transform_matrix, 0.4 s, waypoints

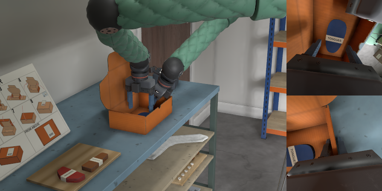R 777 91 23, 49 6 -87, 25 -97 7, 23. L 724 226 67, 1 0 -100, -97 -25 0, 81. Base. Camera -385 1430 724, 63 -69 -35, -75 -67 -2
right matrix: 0.835 0.246 0.492 0.777 0.250 -0.967 0.059 0.091 0.490 0.073 -0.869 0.023; gripper: 0.023
left matrix: 0.253 -0.967 0.005 0.724 -0.967 -0.253 -0.004 0.226 0.006 -0.004 -1.000 0.067; gripper: 0.081
base: 0.000 0.000 0.000

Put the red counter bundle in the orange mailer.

right matrix: 0.831 0.246 0.499 0.777 0.248 -0.967 0.062 0.091 0.498 0.072 -0.864 0.019
left matrix: 0.443 -0.897 0.002 0.697 -0.897 -0.443 -0.002 0.310 0.003 -0.001 -1.000 0.113; gripper: 0.078
